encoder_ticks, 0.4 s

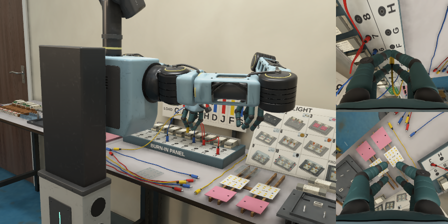R joints 99 84 -88 115 107 -104 -21, 361 -350 235, -17 12 -98, 58 82 0, 16, tips 19 -16 131, 19 16 131, -19 16 131, -19 -16 131. L joints 95 -6 -103 61 94 -90 51, 502 -43 145, 5 20 -98, -97 26 0, 0, tips 19 3 131, 19 -7 132, -19 -8 131, -19 8 131. Torso joints 700. Base. Camera -658 -723 504, 80 56 -22, 58 -82 3
3177,3006,1045,3357,3263,862,1807,16,19,-16,131,19,16,131,-19,16,131,-19,-16,131,3131,1975,875,2741,3115,1027,2632,0,19,3,131,19,-7,132,-19,-8,131,-19,8,131,700,0,0,2048

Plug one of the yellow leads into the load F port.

3177,3005,1045,3357,3263,862,1808,15,19,-16,131,19,16,132,-19,16,131,-19,-16,131,3105,1912,866,2679,3103,1031,2638,0,19,-21,114,19,30,105,-19,28,106,-19,-27,105,700,0,0,2048
